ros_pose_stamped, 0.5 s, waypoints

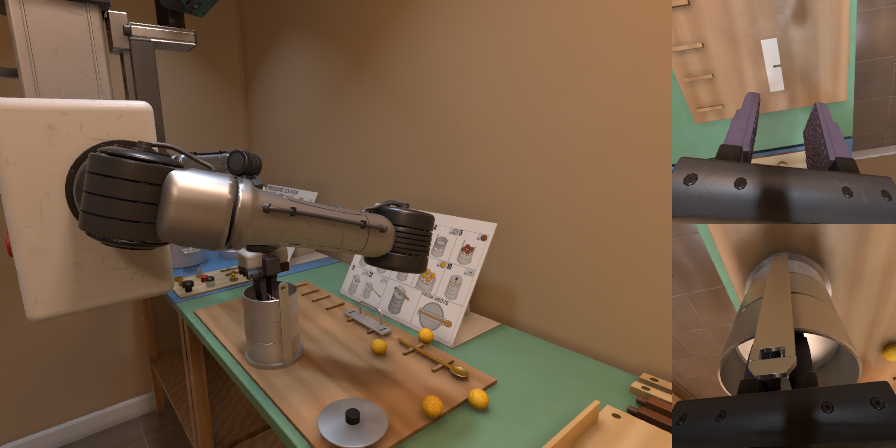R 303 21 1002, 0 0 -100, 100 0 0, 11. L 380 263 1100, -9 -29 -95, -95 31 0, 42. Base. Camera -31 -741 1331, 55 81 -21, 82 -57 -3
right_pose: {position: {x: 0.3025, y: 0.0209, z: 1.0019}, orientation: {x: -0.707, y: -0.707, z: -0.001, w: 0.001}}
right_gripper: {position: 0.0107}
left_pose: {position: {x: 0.3797, y: 0.2634, z: 1.0998}, orientation: {x: 0.582, y: -0.798, z: 0.093, w: 0.124}}
left_gripper: {position: 0.0420}
base: {forward: 0.0000, left: 0.0000, turn_left: 0.000}

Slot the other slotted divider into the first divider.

right_pose: {position: {x: 0.3099, y: 0.0116, z: 1.0341}, orientation: {x: -0.707, y: -0.707, z: 0.000, w: 0.001}}
right_gripper: {position: 0.0128}
left_pose: {position: {x: 0.3797, y: 0.2634, z: 1.1001}, orientation: {x: 0.582, y: -0.798, z: 0.093, w: 0.124}}
base: {forward: -0.0003, left: -0.0005, turn_left: 0.001}
